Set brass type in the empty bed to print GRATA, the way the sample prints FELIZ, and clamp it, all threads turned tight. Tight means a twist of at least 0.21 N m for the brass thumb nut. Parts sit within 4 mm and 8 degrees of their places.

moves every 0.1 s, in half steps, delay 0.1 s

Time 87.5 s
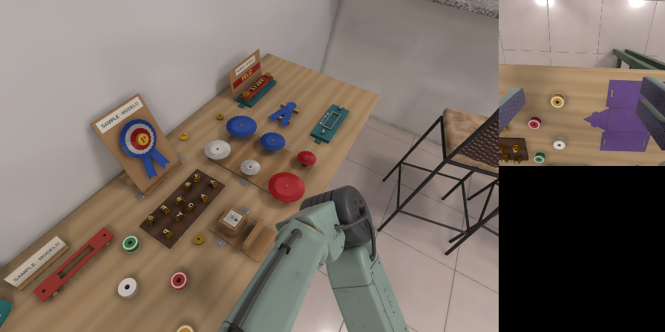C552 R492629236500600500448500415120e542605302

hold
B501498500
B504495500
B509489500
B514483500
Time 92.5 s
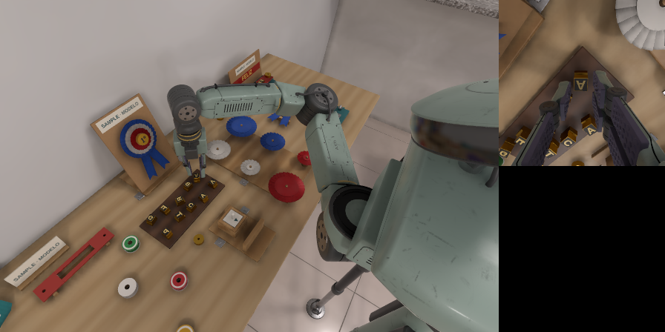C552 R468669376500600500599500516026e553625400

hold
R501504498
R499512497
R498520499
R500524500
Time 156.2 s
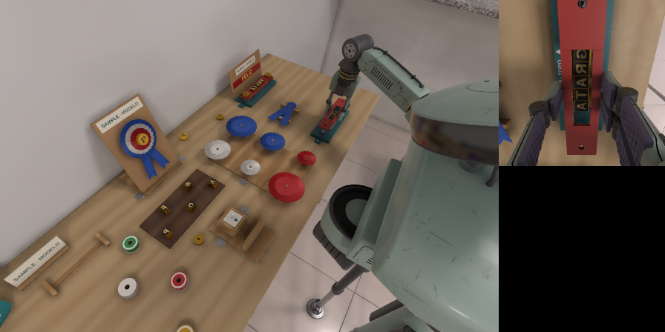C552 R589668447500600500583500445041e630624368

hold
hold
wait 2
R500502500
R500504500500502500500
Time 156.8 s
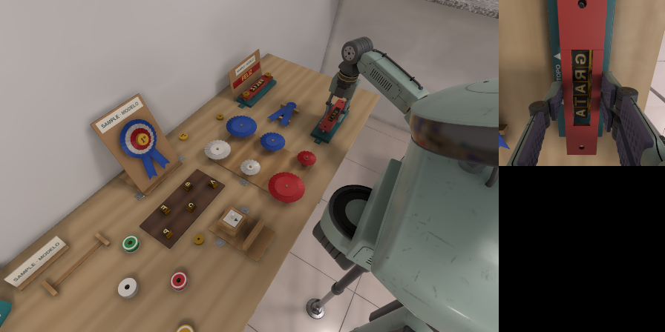C552 R589670447500600500583500445041e630625368

R500506500
R500506500
R500508500
R500510500
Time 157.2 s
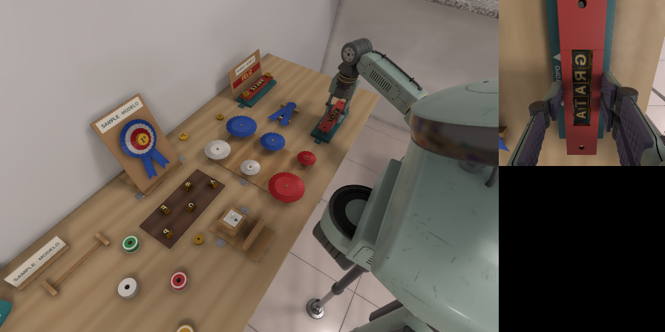C552 R589671447500600500583500444041e630626368

R500510500
R500510500
R500510500
R500510500
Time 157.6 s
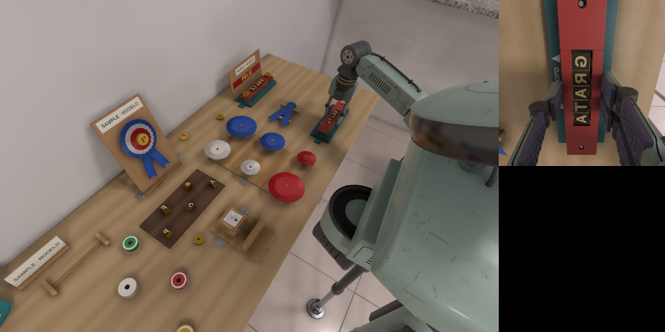C552 R589673447500600500583500444041e630627368

R500508500
hold
R500502500
hold
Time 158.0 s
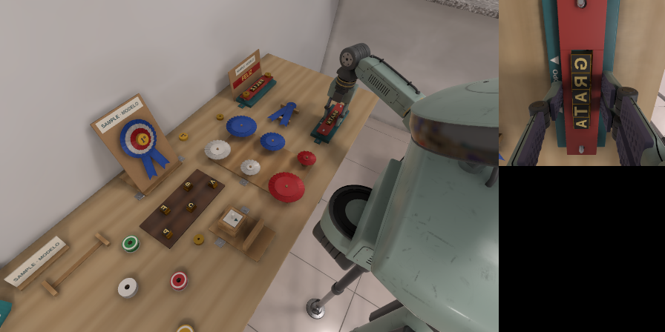C552 R589675447500600500583500444041e630628368

hold
R500502500500500500510
R500502500500500500509
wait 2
R499488497
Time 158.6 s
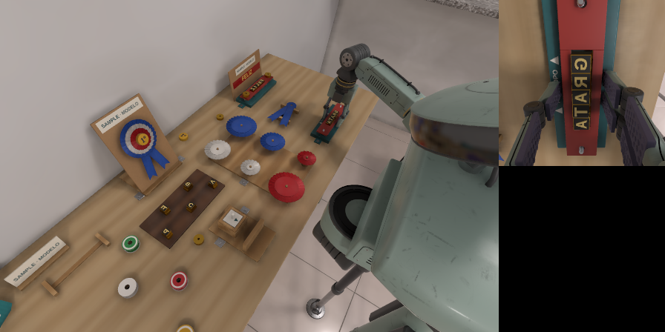C552 R589675447500600500583500444051e631628368

R497472497
R493450491e495470496
R483430478e495458491
R469422459500502500500e498456484
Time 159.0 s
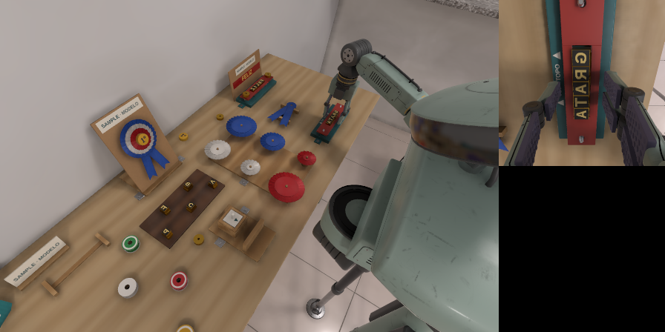C552 R589670446500600500583500444051e630625368

R455430441e502462479
R442452425500502500487e508472475
R429478410499502502500e513480473
R421494398499504502500e512486475
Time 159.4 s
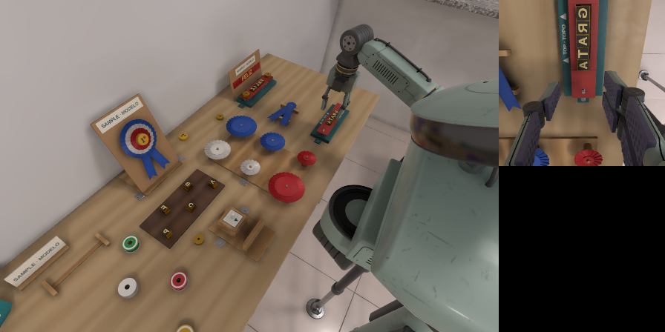C552 R580655435501600501582500443051e631617364

R415500390497504501500e509494484
R415502390497504501500
R415502390497504501500
R415502390e491480501
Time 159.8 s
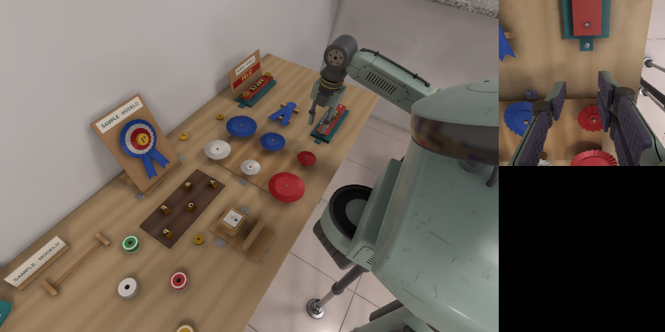C552 R563655413500600501581500441038e633615360

R415500390497504501500e484482513
R415500390e476482522
R417502392497504501500e465496544
R417502392e455492551
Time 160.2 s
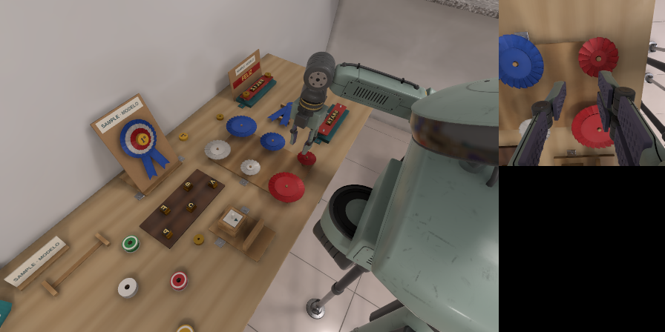C552 R545655390501600501579500439038e629611362

R415500390499502502500e439494564
R412500388499504502500e420484569
R409500394e399486578
R406500397497504501500e370496590
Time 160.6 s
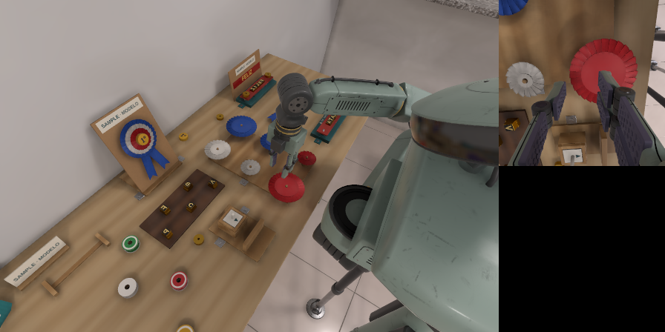C552 R528655367501600501578500437038e617608374

R401500399e345502588
R398502402497504503500e324506575
R394502405e314506554
R391500408497504501500e307508533
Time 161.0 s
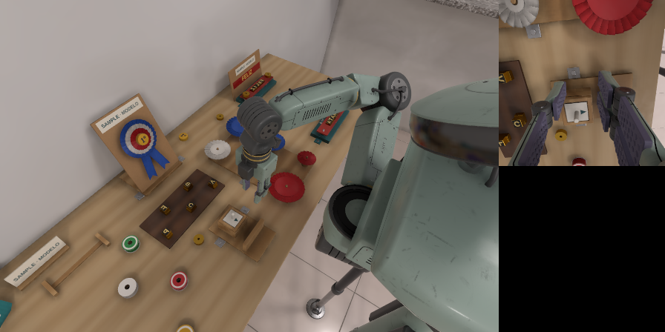C552 R508655347501600501576500435038e586606391

R392502415e315518515
R402512428499504502500e344514495
R414526445e382512486
R431540463498504504500e408532493
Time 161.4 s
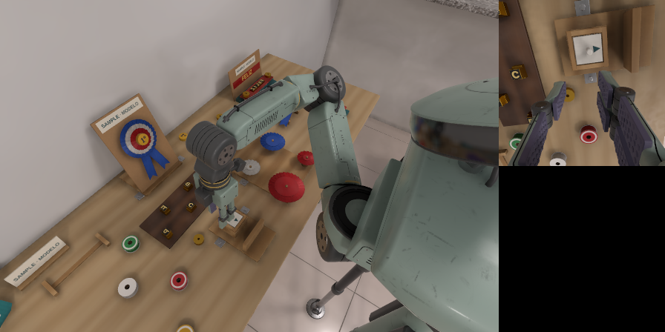C552 R487656330501600500574499433038e549608394

R450550480e436546502
R466554493499502502500
R480554501
R490544503
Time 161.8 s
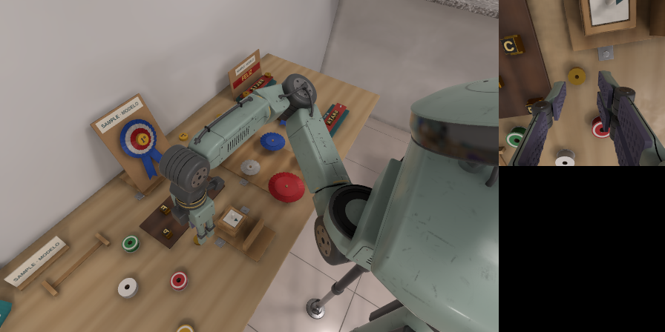C552 R476665325501600500573500432038e534614393

R497532503
R499520502
R500508500
hold
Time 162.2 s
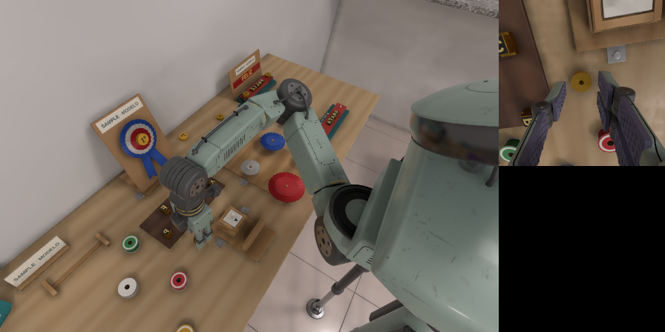C552 R475672325500600500573500432038e533618394

hold
R500506500
R500514500
R500522500
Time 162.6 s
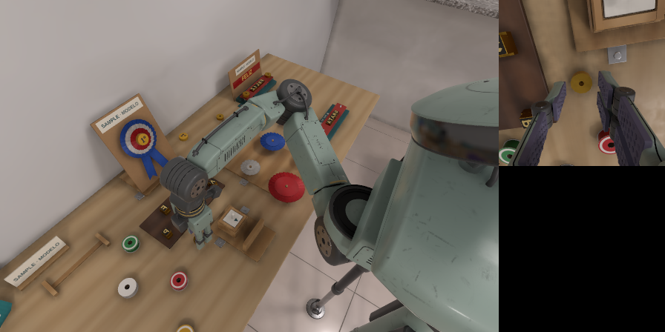C552 R475673325500600500573500432038e533618394

R500526500e499506502
R498522499
R500518500
hold
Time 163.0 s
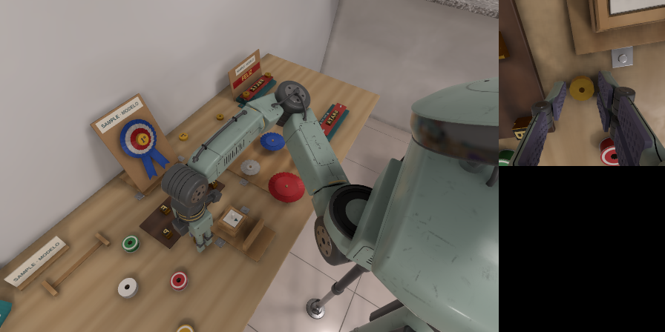C552 R475678325500600500573500431038e533620394

R500504500
hold
R500500500500502500481
hold
hold
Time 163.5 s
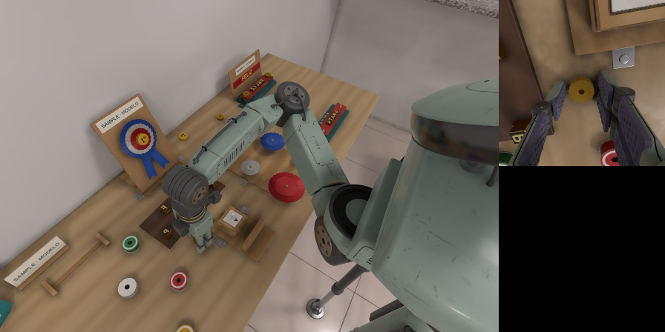C552 R475679325500600500573500431037e532620394

hold
hold
hold
hold
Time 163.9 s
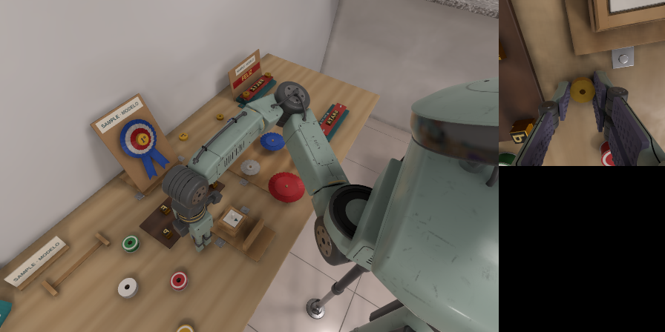C552 R475679325500600500572500431027e532620394

hold
R500484500
R500464500500498500500
R503438499
R507420499500496500500e510464491
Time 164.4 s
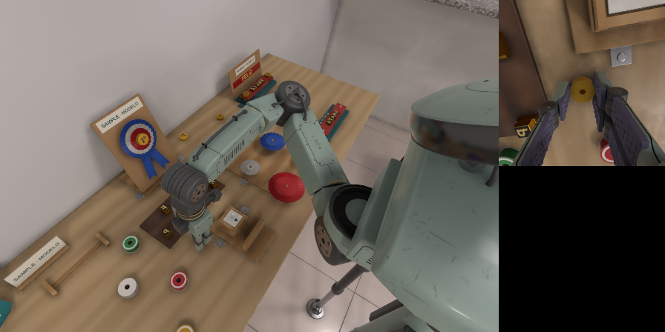C552 R475676325500600500573500431027e533619394

R514412497500490500500e515462491
R526420500500486500500e519472495
R545438512500480500500e534492507
R565460527501476498500e554510520
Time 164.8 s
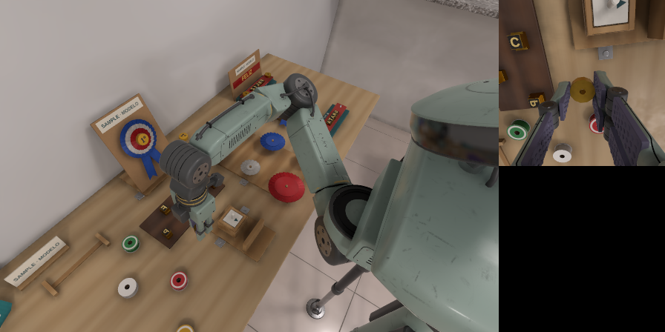C552 R478659325499600500577501436027e536613393

R586484548499474497500e590524528
R601496565499472497500e629524527
R609500581501472498500e664518515
R612502591501472498500e691512494
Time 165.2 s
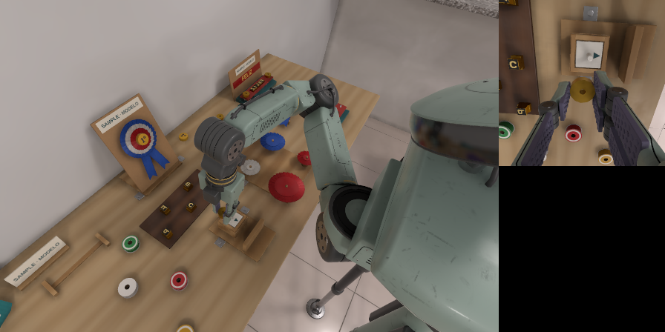C552 R495653334499600499587500451027e555616398

R613502600501470498500e708506466
R607502604501470498500e700502439
R602502611501470498500e680500418
R595502612501470498500e652498409
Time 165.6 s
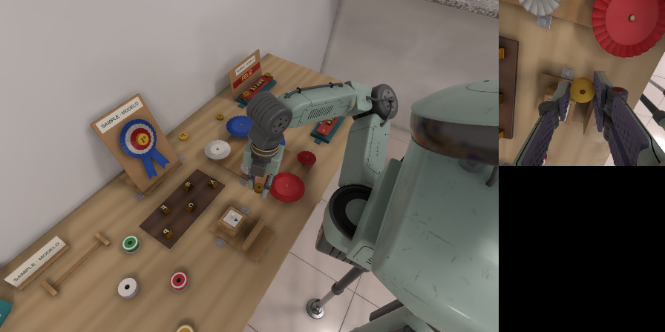C552 R517653354499600500596501470027e595619392

R592500618501470498500e632488400
R592500618503470499500e605476396
R589500614503472499500e578480411
R591502615503472499500e556494432
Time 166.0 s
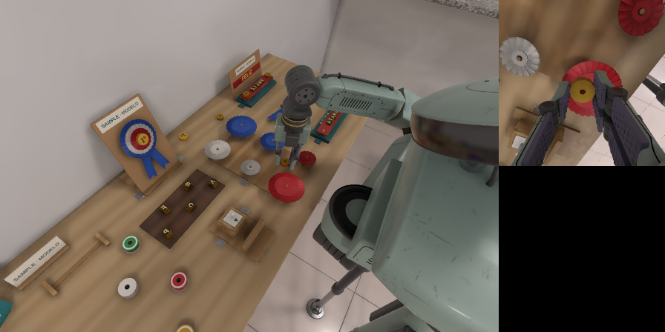C552 R536653377500600499600500491027e623617373

R590502617503472499500e539494447
R589502616503470499500e524502467
R590504617503470499500e517506479
R591512615503472499500e511518494
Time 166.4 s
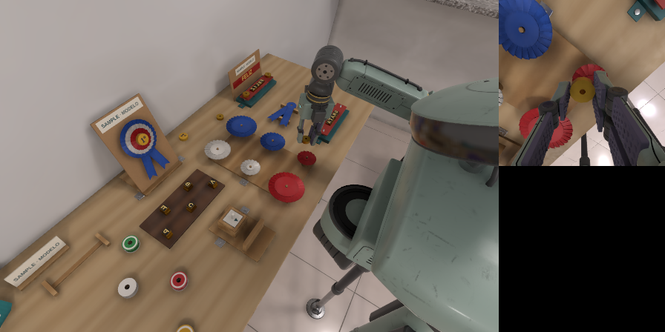C552 R555653401500600499599500512027e632617361

R582526605503474499500e504512500
R571540590501478498500e501518507
R556546570501482498500e503526510
R541550553503486499500e502530512
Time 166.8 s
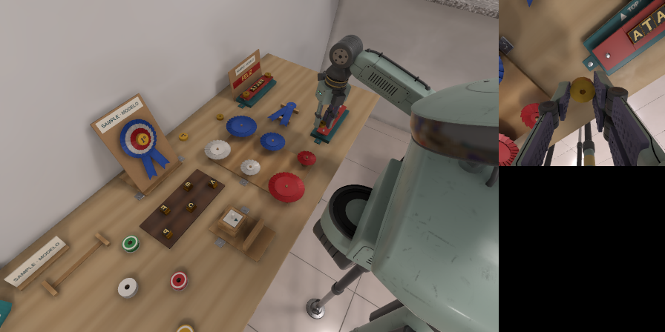C552 R571658422500600499595501530027e634620361

R522542531
R509530515
R503516503
hold
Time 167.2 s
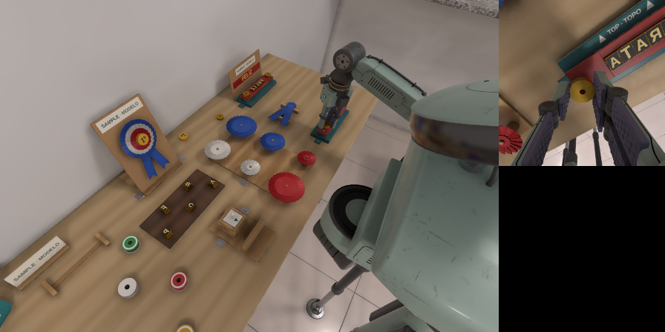C552 R577666430500600500593500536027e634625362

hold
hold
R500502500
hold
R498504499
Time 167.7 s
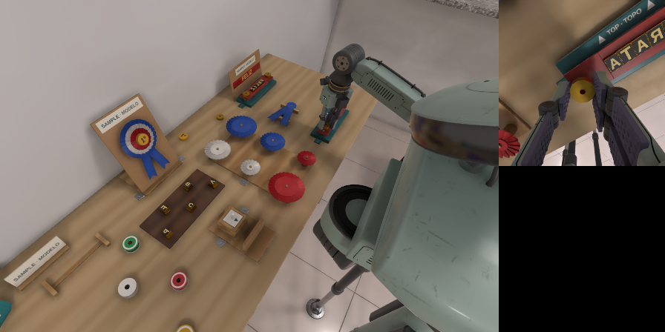C552 R577667430500600500593500536027e634626362

R499504497
R499508497
R500508500
R500508500
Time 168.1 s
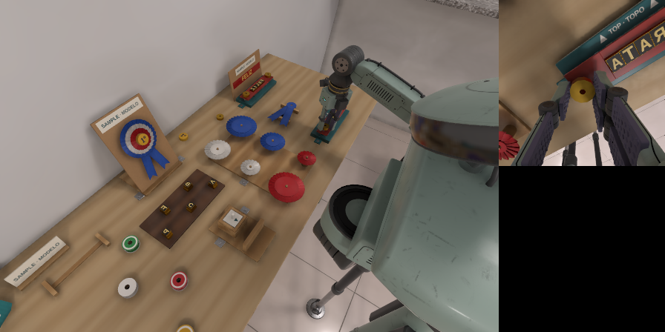C552 R577668429500600500593500536027e635626362

R500508500
R500510500
R500508500
R500506500
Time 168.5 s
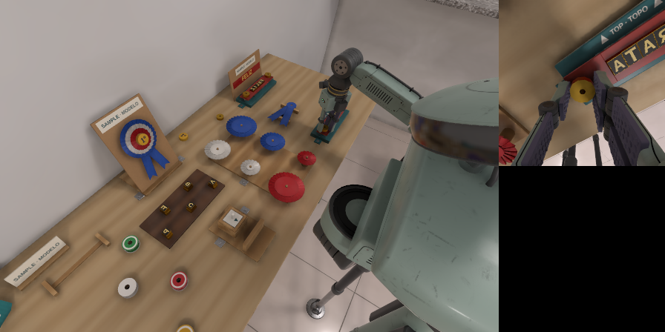C552 R577670429500600500593500536027e635627362

hold
hold
R500504500500526500500e499490497
R500504500500556500500
R500502500500586500500e498480495
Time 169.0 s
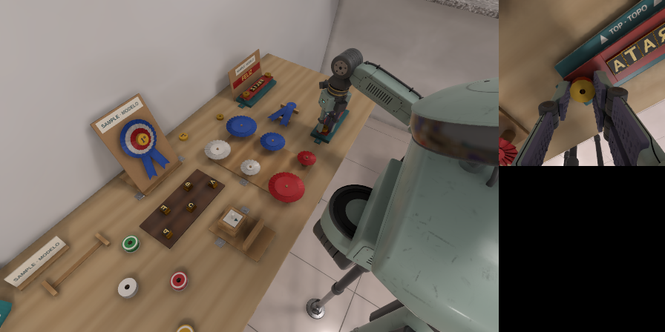C552 R577670429500600500595500530027e635627362

R502502501500606500500
R502502501500614500500
R503502499500614500500e499502502
R503502499500614500500
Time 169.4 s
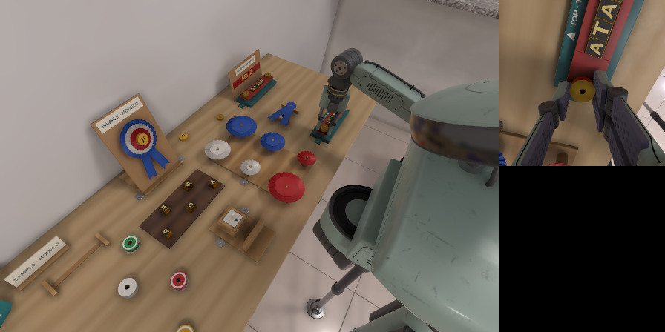C552 R577670429500600500592500461027e635623361

R503502499500616500500
R503502499499614502500e503506499
R503502499499616502500
R501502498500616500500e503506499
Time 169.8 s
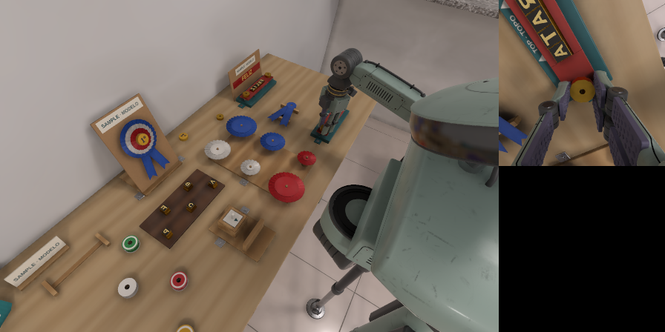C552 R577670430500600500534500406027e635624361

R501502498498614499500e502508501
R501502498498616499500
R501502498498616499500e499502502
R501502498500614500500
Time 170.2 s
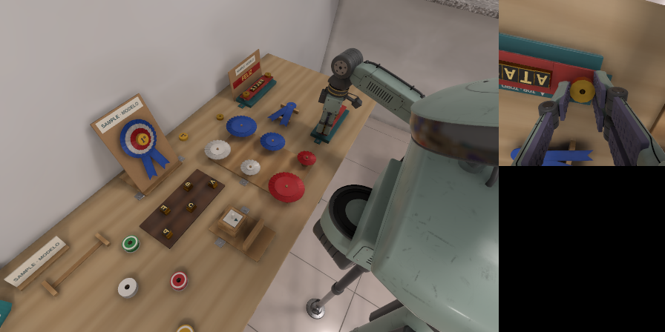C552 R577670430500600500453500412027e635624362

R501502498500614500500
R501502498500614500500e503506499
R501502498499616502500
R501502498499614502500e499502502
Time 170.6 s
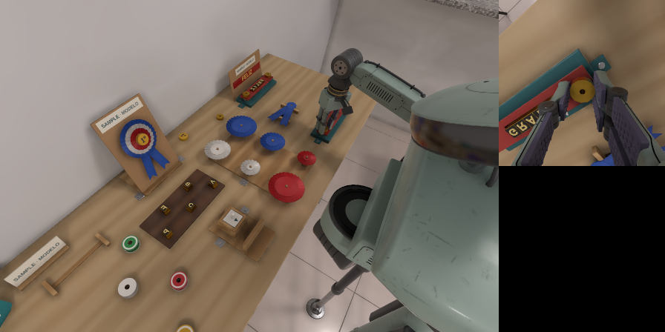C552 R577670430500600501403500475027e635624361

R499502497500616500500
R498502499500614500500e499500502
R498502499499616502500
R500502500499614502500e500500500
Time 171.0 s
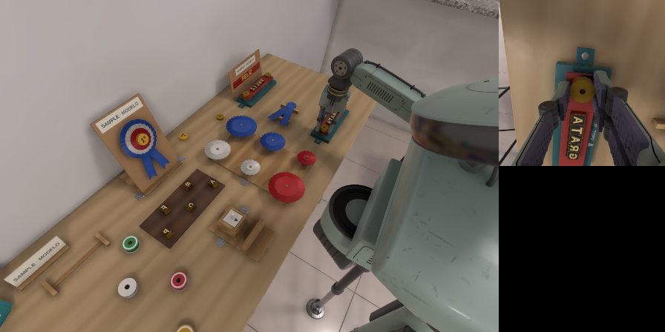C552 R577670430500600501416500554027e635624361

R500502500500614500500e499504502
R500502500500616500500
R499502502500612500500e500502500
R499502502500596500500
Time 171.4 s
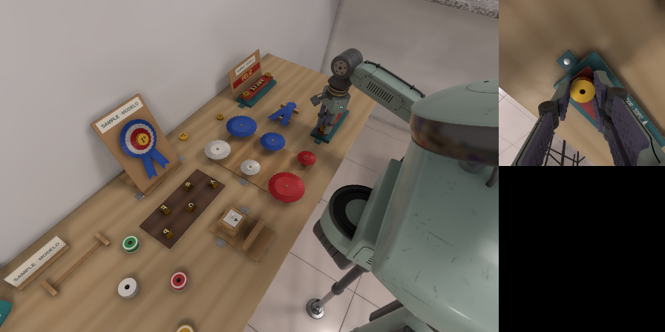C552 R577670429500600500483500599027e635624361

R499502502500574500510e501508503
R499502502500542500508
R499500502500516500500
hold
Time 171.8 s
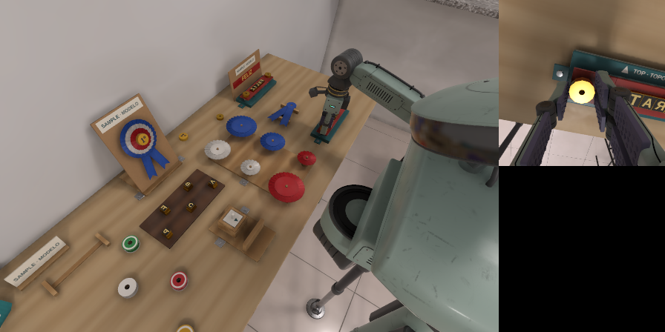C552 R577671430500600500537500593034e635624362

hold
hold
R500500500500472500500e502496496
R501500498500442500500
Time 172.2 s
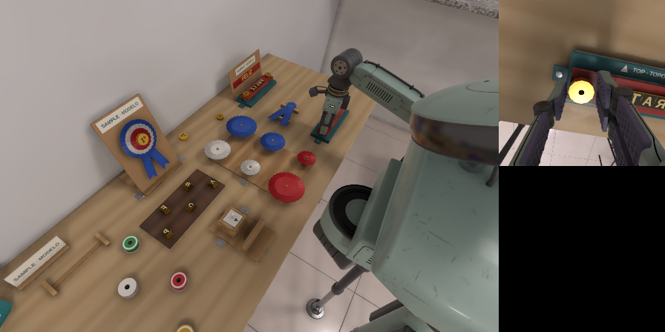C552 R577670430500600500536500593035e635624362

R501500498500414500500e501498498
R500500500500396500500
R500500500500386500500e500514504
R500500500500384500500e501512503
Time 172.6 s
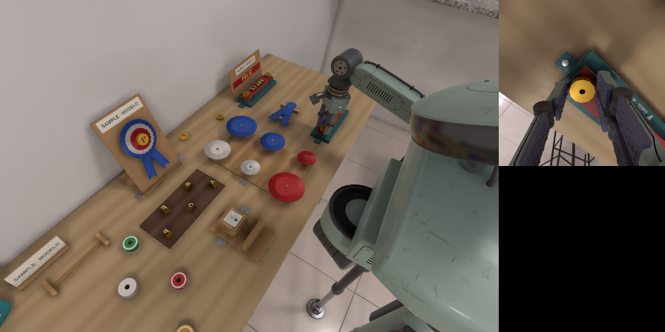C552 R577670429500600500472500596035e635625362

R499500502500384500500e498492499
R500498500500384500500e501496498
R500500500500386500500
R500500500500384500500e502496496
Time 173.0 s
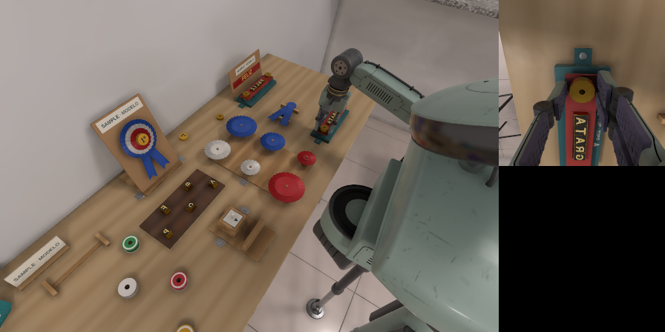C552 R577670429500600500410500543035e635625362

R500500500500386500500e500488496
R502498501500384500500
R500500500500384500500e499502502
R499500502500384500500e499488497
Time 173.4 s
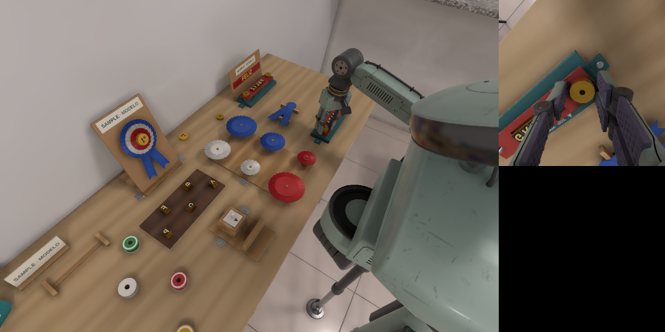C552 R577670430499600500407500464035e635626362

R500498500500384500500
R500500500500384500500e501512503
R500502500500384500500e499490497
R501500498501384498500e499490497
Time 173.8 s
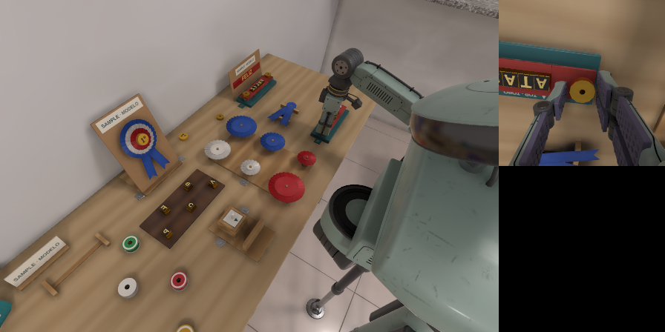C552 R577670430500600500466500406035e635627362

R500498500500388500500e499502502
R500500500500386500500e498492499
R500500500500384500500e497494501
R500498500500382500500e501510503
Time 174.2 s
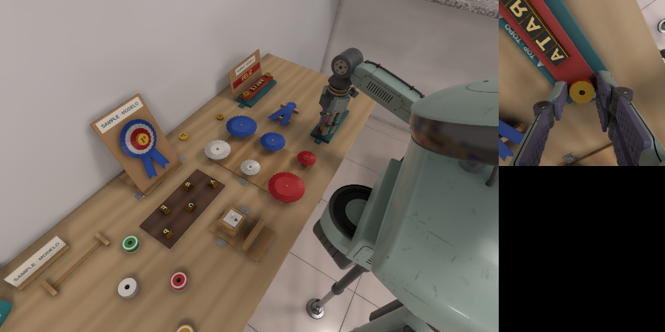C552 R577670430500600500546500411035e635625362

R500500500500386500500e500500500
R500500500500386500500e498492499
R500500500500386500500e499504502
R500498500500386500500
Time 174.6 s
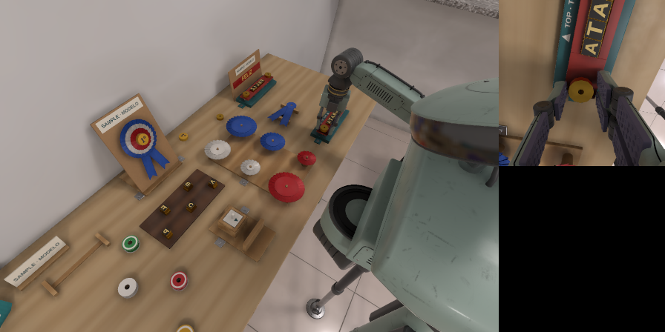C552 R577670430500600500597500474035e635625362

R500500500500404500500e502522505
R500500500500426500483
R498500499500458500500
hold
